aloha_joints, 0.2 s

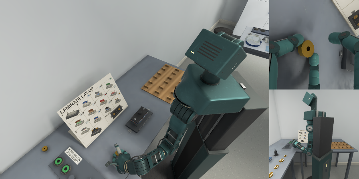R joints -36 -2 128 -36 -93 133, 409 14 20, 32 -78 -54, -70 -58 42, 44, tips 0 -30 155, 32 19 153, -21 12 155. Torso joints 666. Base. Camera 331 383 934, -5 -69 -72, -100 8 -1
[-0.636, -0.035, 2.231, -0.633, -1.625, 2.329, 0.30, 0.000, -0.030, 0.155, 0.032, 0.019, 0.153, -0.021, 0.012, 0.155, 0.666, 0.000, 0.000, 0.000]

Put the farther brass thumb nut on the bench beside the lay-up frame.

[-0.623, -0.004, 2.258, -0.625, -1.665, 2.283, 0.38, 0.000, -0.037, 0.154, 0.038, 0.022, 0.153, -0.028, 0.016, 0.153, 0.666, 0.000, 0.000, 0.000]
